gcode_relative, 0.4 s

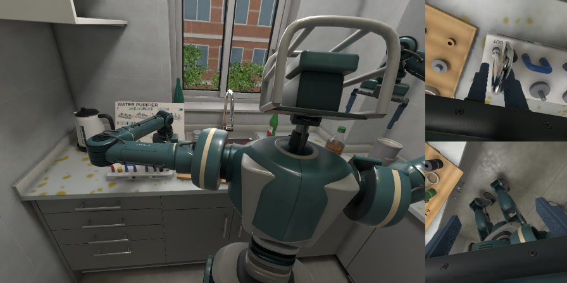R 281 -249 460, 0 0 -100, -48 -88 0, 110. L 312 486 123, 8 4 -100, -35 94 1, 22. Base. Camera -428 116 686, 85 17 -50, 24 -97 7

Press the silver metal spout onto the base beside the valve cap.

T2 G91 G1 X0.2 Y-3.0 Z56.7 A0.0 B0.0 C1.2 S61.0
